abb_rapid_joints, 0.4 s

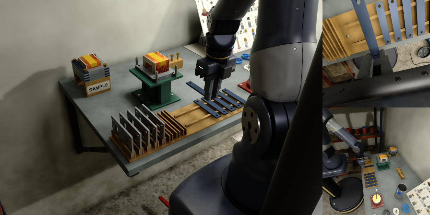R joints 24 24 114 1 40 -26, 362 -132 103, 3 0 -100, 1 -100 0, 18. Torso joints 525. Base. Camera -153 405 566, 67 -47 -58, -56 -83 1
MoveAbsJ [24.2,24.4,114.2,1.3,39.8,-25.6], vmax, fine, tool0;
g_MoveTo 18.2;
Set_torso [524.7];
Set_base [0.0,0.0,0.0];

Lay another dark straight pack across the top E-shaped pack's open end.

MoveAbsJ [21.1,19.7,103.1,0.9,55.6,-22.0], vmax, fine, tool0;
g_MoveTo 0.0;
Set_base [0.0,0.1,0.0];
